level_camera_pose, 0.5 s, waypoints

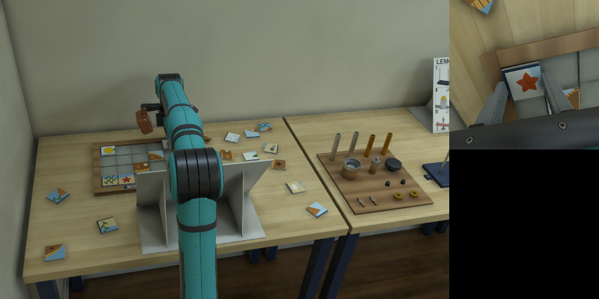R -128 974 1299, 0 100 0, 24 0 -97, 50. Base. Camera 1010, 4 61 79, 100 -7 0
R468743575500600500524500403050 B500500500

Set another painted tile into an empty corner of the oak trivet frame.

R468745575500600500523500403061
